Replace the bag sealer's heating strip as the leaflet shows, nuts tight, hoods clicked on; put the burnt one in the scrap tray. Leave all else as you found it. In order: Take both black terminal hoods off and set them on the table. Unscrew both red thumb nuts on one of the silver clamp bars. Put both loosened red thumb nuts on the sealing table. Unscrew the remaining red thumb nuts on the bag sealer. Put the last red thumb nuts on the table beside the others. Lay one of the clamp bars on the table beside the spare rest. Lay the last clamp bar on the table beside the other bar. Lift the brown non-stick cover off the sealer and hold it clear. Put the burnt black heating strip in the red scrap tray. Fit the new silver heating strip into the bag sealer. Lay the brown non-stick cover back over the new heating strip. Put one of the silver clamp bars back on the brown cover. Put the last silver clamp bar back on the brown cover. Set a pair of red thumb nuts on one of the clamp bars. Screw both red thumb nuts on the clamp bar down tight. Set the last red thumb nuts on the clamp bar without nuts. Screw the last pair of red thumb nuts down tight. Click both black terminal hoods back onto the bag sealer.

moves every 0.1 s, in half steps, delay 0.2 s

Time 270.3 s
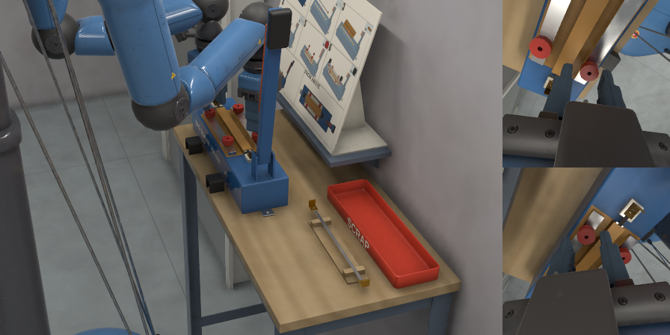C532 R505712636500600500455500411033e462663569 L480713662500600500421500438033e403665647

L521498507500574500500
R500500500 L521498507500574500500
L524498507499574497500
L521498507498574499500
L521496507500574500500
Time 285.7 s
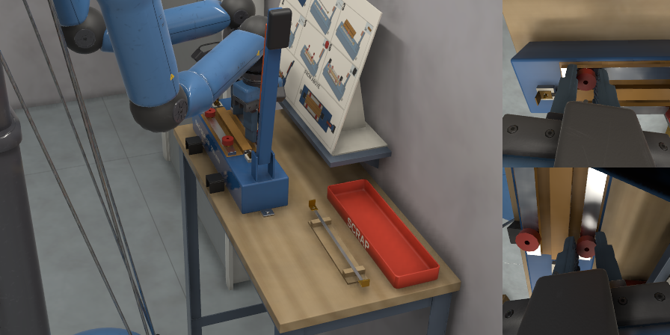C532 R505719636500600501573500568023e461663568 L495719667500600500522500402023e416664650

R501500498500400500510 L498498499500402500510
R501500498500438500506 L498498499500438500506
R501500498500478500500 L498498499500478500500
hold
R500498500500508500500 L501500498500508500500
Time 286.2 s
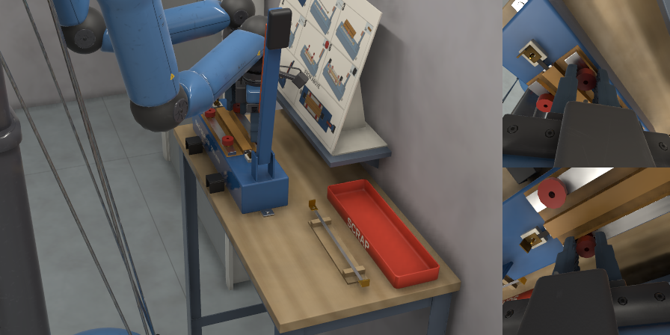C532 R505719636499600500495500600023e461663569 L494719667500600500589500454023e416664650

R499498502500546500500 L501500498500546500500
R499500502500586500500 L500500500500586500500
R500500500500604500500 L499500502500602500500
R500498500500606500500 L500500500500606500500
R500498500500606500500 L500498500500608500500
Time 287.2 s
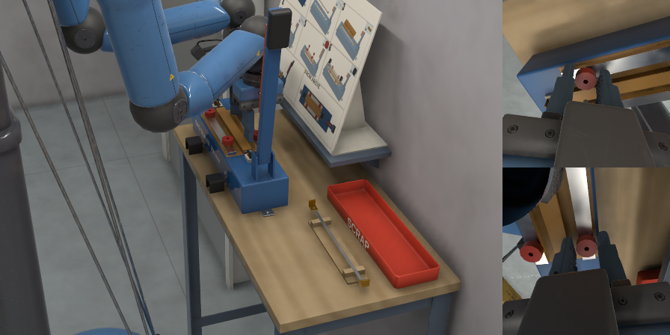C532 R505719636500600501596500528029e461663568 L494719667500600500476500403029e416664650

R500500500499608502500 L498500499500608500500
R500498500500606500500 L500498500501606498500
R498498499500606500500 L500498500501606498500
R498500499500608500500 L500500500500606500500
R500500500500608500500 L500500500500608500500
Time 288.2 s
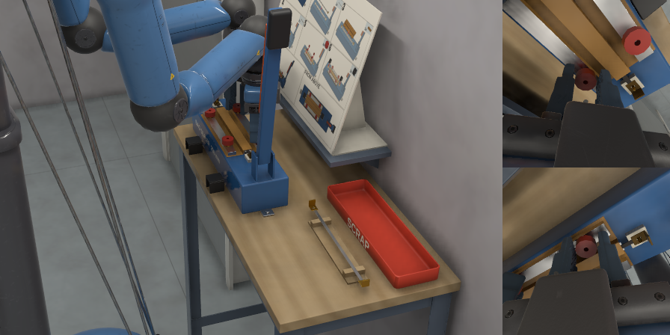C532 R505719636500600500492500400029e461663569 L494719667500600500418500557029e416664650

hold
R500498500500500500484 L500500500501500498484
hold
hold
hold
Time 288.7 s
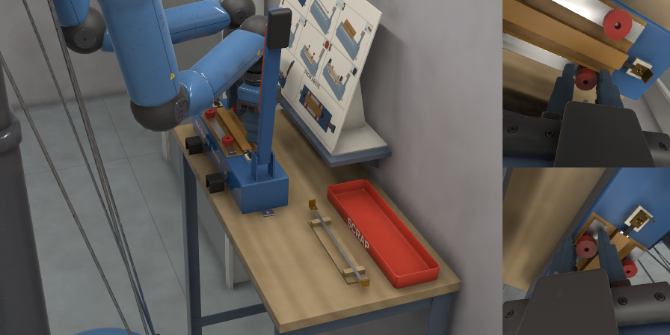C532 R505719636500600500455500411029e462663569 L494719667500600500445500584029e416664650

hold
hold
hold
hold
R498500499500454500500 L500500500500454500500
R498500499500410500500 L500500500500408500500
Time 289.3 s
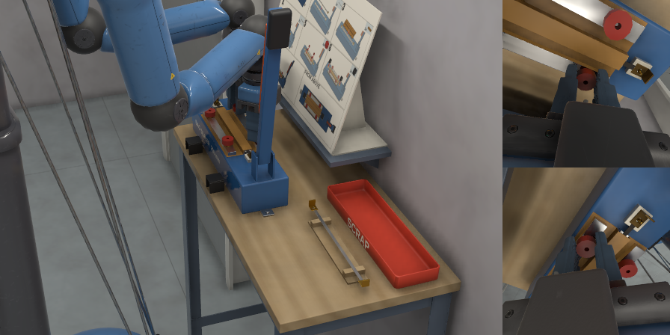C532 R505719636500600500455500411023e462663569 L494719667500600500445500583023e416664650

R498500499500394500500 L500500500500394500500
R498500499500392500500 L500500500500394500500
R498500499500392500500 L500500500500392500500
R498500499500392500500 L500500500500392500500
R498500499500392500500 L500500500500392500500
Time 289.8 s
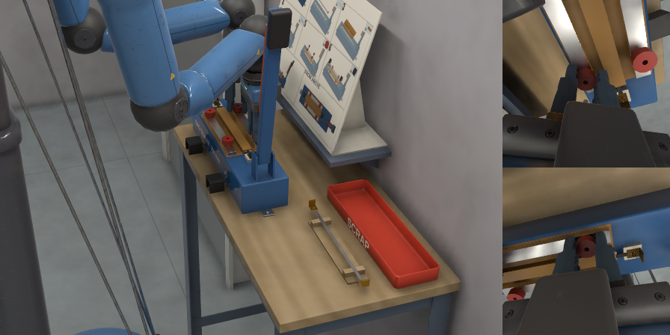C532 R505719636500600500537500407023e461663569 L494719667500600500401500514023e416664650

R498500499500394500500 L500500500500394500500
R498500499500394500500 L500500500500394500500
R499500497500394500500 L498500499500392500500
R499500497499392502500 L498500499500392500500
R499500497499392502500 L498500499500394500500
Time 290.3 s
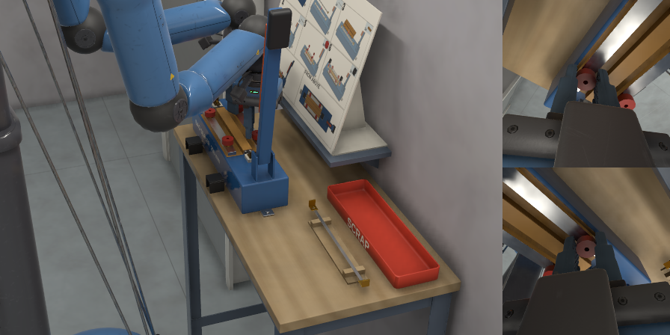C532 R505719636501600500599499483023e461663569 L495719667500600500436500423023e416664650

R499500497500394500500 L498500499500394500500
R499500497500394500500 L498500499500392500500
R501500498500392500500 L498500499500392500500
R501500498500392500500 L498500499500394500500
R501500498500394500500 L498500499500394500500
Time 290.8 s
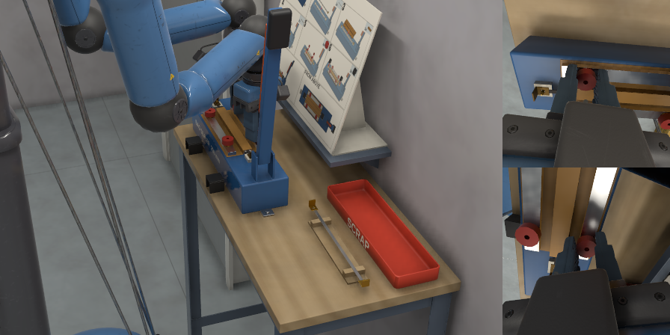C532 R505719636500600501566499575023e461663568 L495719667500600500532500405023e417664650

R501500498500400500510 L498500499500400500510
R501500498500438500506 L498500499500438500506
R501500498500478500500 L499500497500478500500
hold
R499498502500508500500 L500498500501508498500
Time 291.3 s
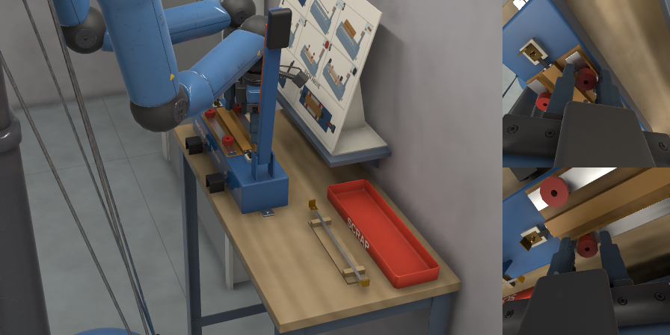C532 R505719636499600500494500600033e461663569 L494719667500600500589500455033e416664650

R499498502500546500500 L499498502501546498500
R499500502500586500500 L500500500500586500500
R500500500500604500500 L500500500500604500500
R500500500500606500500 L500498500500606500500
R500500500500608500500 L500498500500606500500
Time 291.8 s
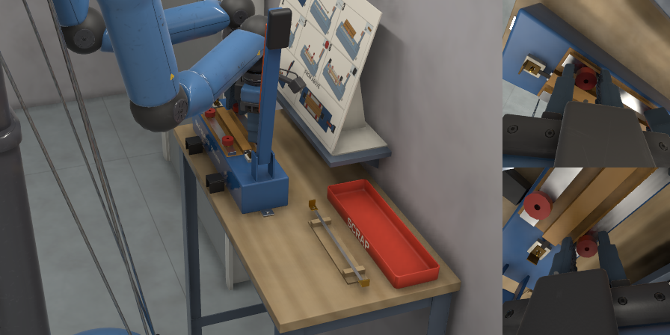C532 R505719636500600501527500596029e461663569 L494719667500600500570500429029e416664650

R500500500500608500500 L500500500500608500500
R500500500500606500500 L500500500500608500500
R500498500499606502500 L500500500500606500500
R498498499499608502500 L500500500500606500500
R500500500500608500500 L500500500500608500500
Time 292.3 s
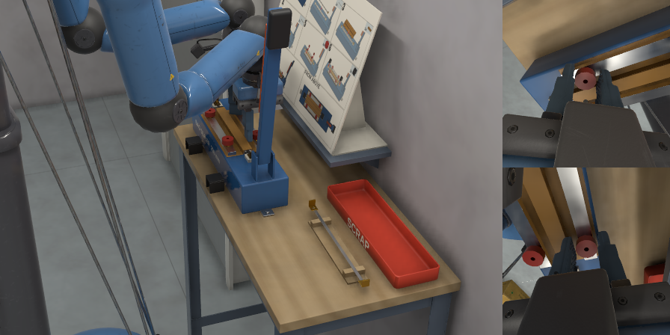C532 R505719636500600501598500518029e461663568 L494719667500600500466500406029e416664650

R500500500500606500500 L500498500500608500500
R500500500500606500500 L500498500500606500500
R500500500500608500500 L500500500501606498500
R500500500500608500500 L500500500501608498500
R500498500500608500500 L498500499500608500500
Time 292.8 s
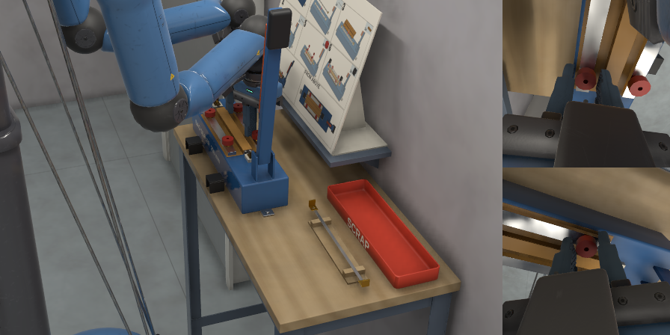C532 R505719636500600500567500426029e461663569 L494719667500600499402500479029e416664650

R498498499500606500500 L500500500500606500500
R498500499500606500500 L500500500500606500500
R500500500500600500500 L500498500500600500500
R500500500500562500500 L500498500500562500500
R500500500500522500500 L500500500500522500500
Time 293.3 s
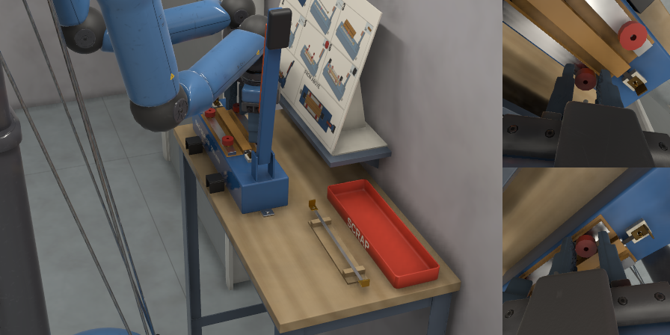C532 R505719636500600500473500404029e461663569 L494719667500600500430500571029e416664650

hold
R500498500500500500484 L498500499500500500484
hold
hold
hold
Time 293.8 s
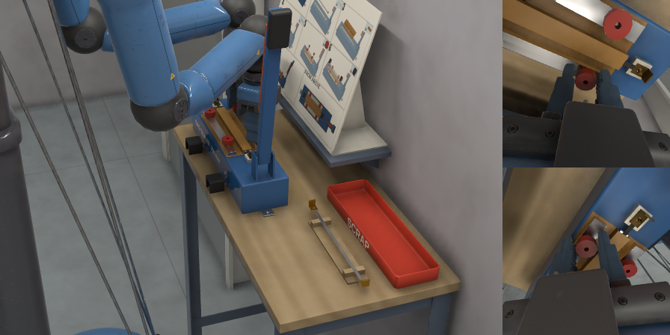C532 R505719636500600500455500411029e461663569 L494719667500600500445500583029e416664650

hold
hold
R500500500500492500500 L500498500500492500500
R500500500500454500500 L500498500500454500500
R500500500500414500500 L500498500500414500500
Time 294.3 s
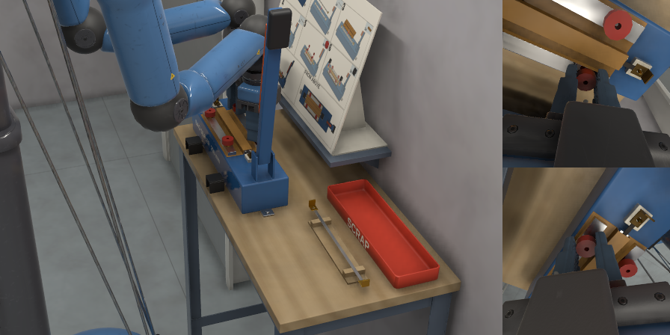C532 R505719636500600500455500411023e461663569 L494719667500600500445500583023e416664650

R500500500500396500500 L500498500500398500500
R500500500500394500500 L500498500500394500500
R500500500500394500500 L500498500500392500500
R500500500500392500500 L500498500500392500500
R500500500500392500500 L500498500502392501500
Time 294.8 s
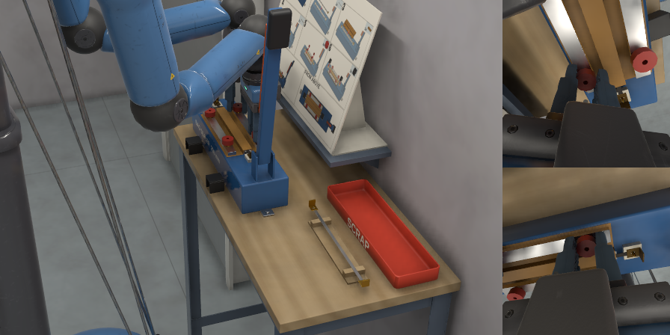C532 R505719636500600500537500407023e461663569 L494719667500600499401500514023e416664650

R500500500500394500500 L500498500502394501500
R500500500500394500500 L500498500500394500500
R500500500500392500500 L497498501500392500500
R500500500500392500500 L497498501500392500500
R500500500500392500500 L498498499500392500500
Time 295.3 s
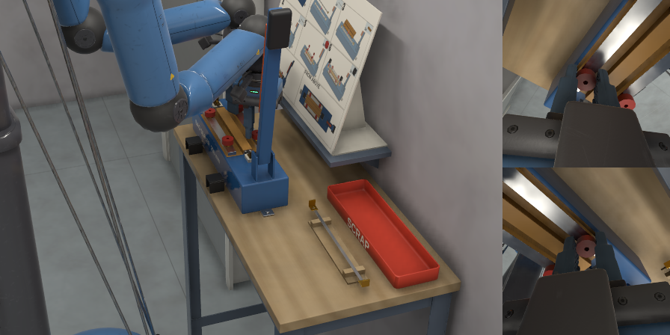C532 R505719636500600500598500483023e461663569 L495719667500600500436500423023e416664650

R500500500500392500500 L498498499500394500500
R500500500500394500500 L498498499500394500500
R500500500500394500500 L498498499500392500500
R500500500500392500500 L498498499500392500500
R500500500500392500500 L498498499500394500500
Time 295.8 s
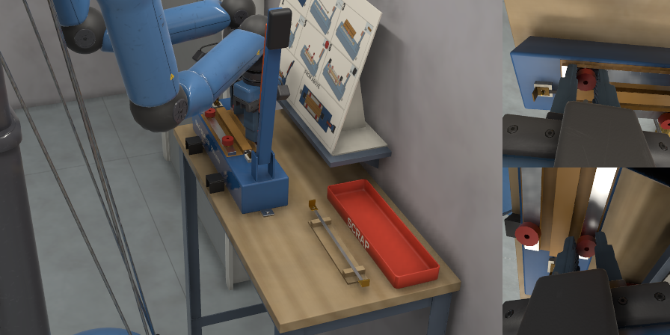C532 R505719636500600501566500575023e461663569 L495719667500600500532500405023e416664650

R500500500500400500510 L498498499500400500510
R500500500500438500506 L498498499498438499506
L499498497498478499500
hold
R498500499500500500500 L498500499
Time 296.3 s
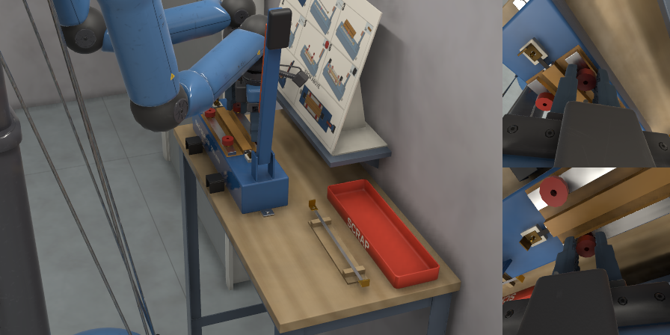C532 R505719636500600500495500600023e461663569 L494719667500600500589500454023e416664650

hold
hold
hold
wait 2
R500500500500546500500 L500500500500546500500
R500500500500590500500 L500500500500592500500
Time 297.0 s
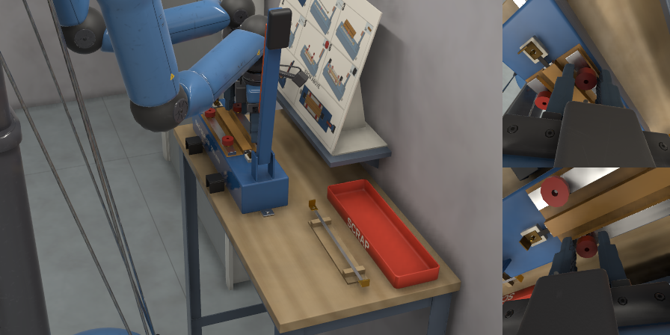C532 R505719636500600500494500600029e461663569 L494719667500600500590500456029e416664650

R500498500500606500500 L500498500500606500500
R500498500500608500500 L500498500500606500500
R500500500500608500500 L500500500500608500500
R500500500500606500500 L500500500500608500500
R500500500500606500500 L500498500500606500500
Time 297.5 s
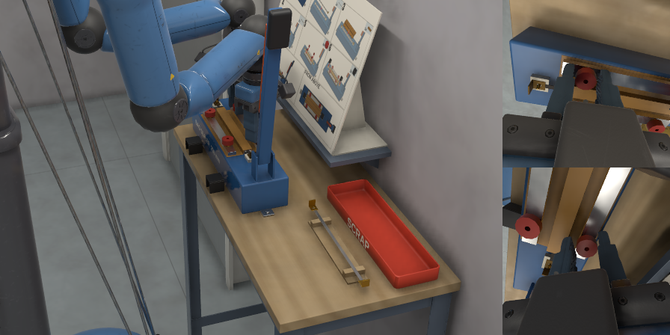C532 R505719636500600500571500571029e461663569 L494719667500600500527500404029e416664650

R500500500500608500500 L500498500500606500500
R498500499500608500500 L498500499501608498500
R498498499500608500500 L498500499501608498500
R500498500500608500500 L500500500500608500500
R500500500500606500500 L500500500500606500500
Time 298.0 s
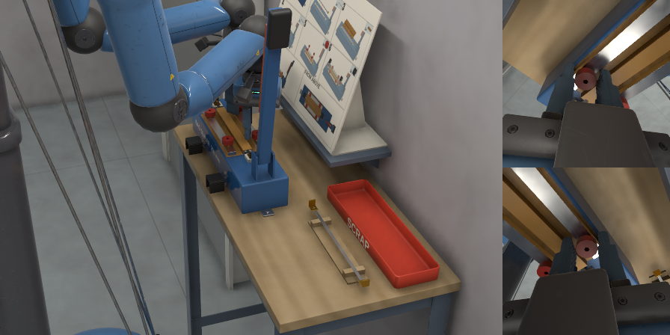C532 R505719636501600500597500477029e461663569 L494719667500600500432500427029e416664650

R500500500500606500500 L500500500500606500500
R500500500500608500500 L500500500500608500500
R500500500500608500500 L500498500500608500500
R501500498500606500500 L500498500500606500500
R501498498500606500500 L500500500501606498500
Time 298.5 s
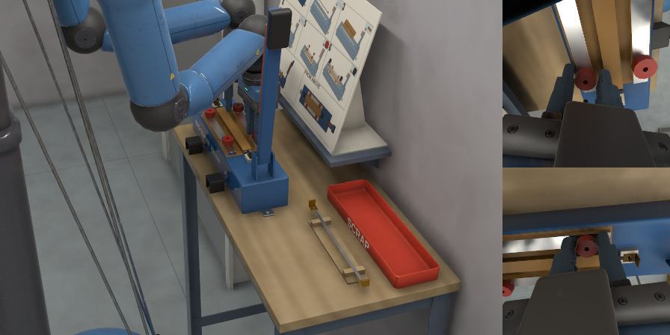C532 R505719636501600500541499409029e461663569 L494719667500600500400500510029e416664650

R500498500501600498500 L498500499500600500500
R500500500501562498500 L498500499500562500500
R498500499502522501500 L500500500500522500500
L500500500
R500500500500500500484 L500498500500500500484
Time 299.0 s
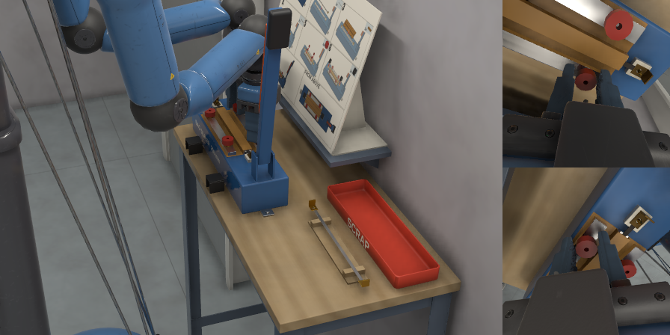C532 R505719636501600499457500410029e461663569 L494719667500600500443500582029e416664650

hold
L500500500
hold
hold
hold
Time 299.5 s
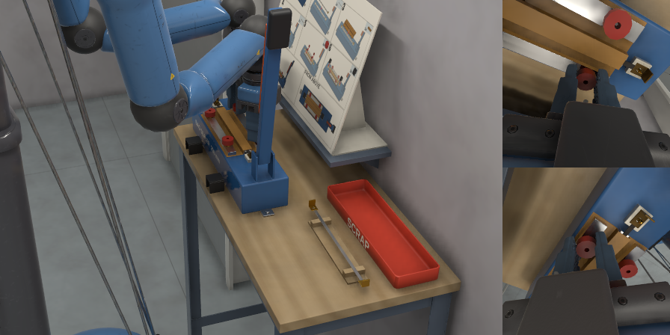C532 R505719636500600500455500411024e461663569 L494719667500600500445500583024e416664650

R498498499500492500500 L500500500500492500500
R498498499500454500500 L500500500500454500500
R498498499500414500500 L500500500500414500500
R498498499500396500500 L500500500500396500500
R498498499498392499500 L500500500502394501500
R498498499498390499500 L500500500502394501500
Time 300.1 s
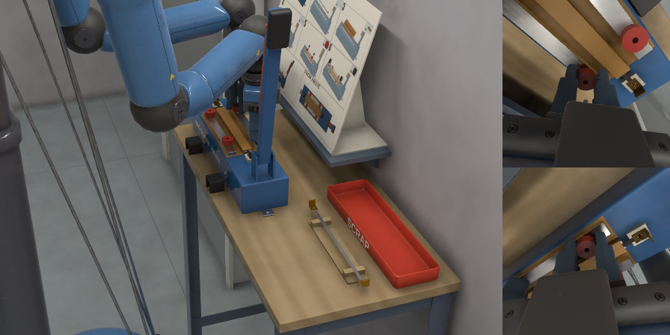C532 R505719636501600500487500401023e461663568 L494719667500600499420500560023e416664650

R498498499500392500500 L500500500500392500500
R498498499500392500500 L500500500500392500500
R498498499498390499500 L500500500500392500500
R499498497498390499500 L500500500500392500500
R499498497498392499500 L498500499500392500500
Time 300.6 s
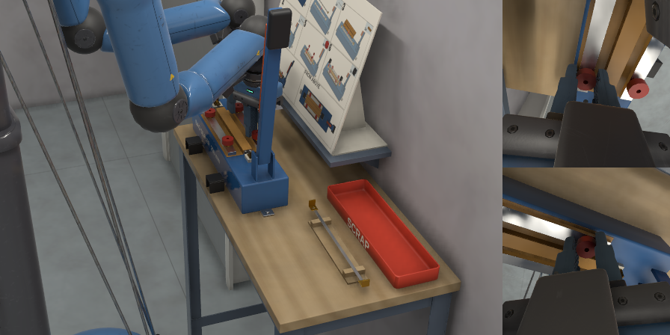C532 R505719636500600501583500444023e461663568 L494719667500600500411500455023e416664650

R499498497498392499500 L498500499500394500500
R499498497498392499500 L498500499500394500500
R499498497500392500500 L498500499500392500500
R501498498500392500500 L498500499500392500500
R501498498500392500500 L498500499500394500500
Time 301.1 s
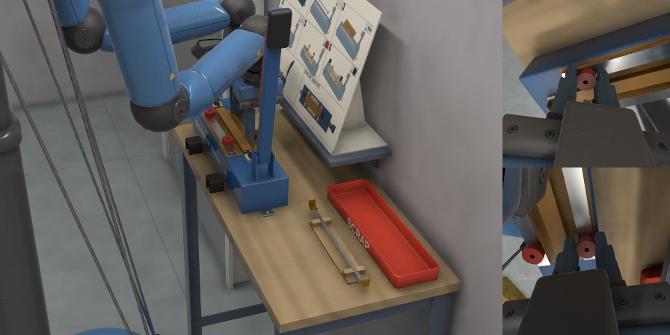C532 R505719636500600501594500533023e461663569 L495719667500600500482500402023e416664650

R501498498501392498500 L498500499500394500500
R501498498501394498500 L498500499498392499500
R501498498501402498510 L498500499498400499510
R501498498501438498506 L498500499500438500506
R501498498500478500500 L499500497500478500500
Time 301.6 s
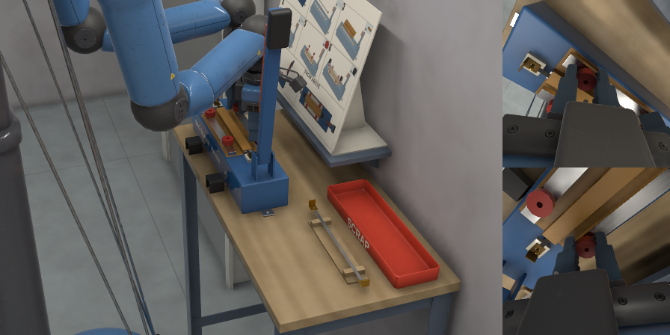C532 R505719636499600500512500599023e462663569 L494719667500600500580500440023e416664650

hold
hold
hold
R499500502501508498500 L500498500500508500500
R499500502501544498500 L499498502500546500500
